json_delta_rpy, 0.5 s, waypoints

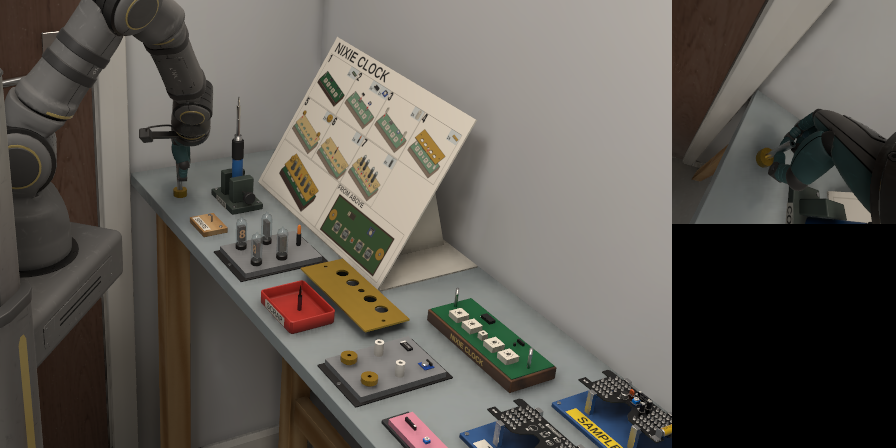R 455 -82 833, 0 0 -100, 91 43 0, 1, tips 15 29 90, 16 47 91, 6 37 61. Camera -1170 -741 1659, 87 20 -46, 25 -97 6

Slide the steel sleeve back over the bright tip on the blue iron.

{"arm": {"position": {"x": 0.1, "y": -0.3, "z": 17.3}, "rotation": {"roll": -0.2, "pitch": -0.2, "yaw": -0.4}, "grip": 0.00, "thumb": {"thumb_x": 0.0, "thumb_y": 4.3, "thumb_z": -1.5}, "index": {"index_x": 1.0, "index_y": -3.9, "index_z": -1.7}, "middle": {"middle_x": 0.0, "middle_y": 0.0, "middle_z": -4.3}}}
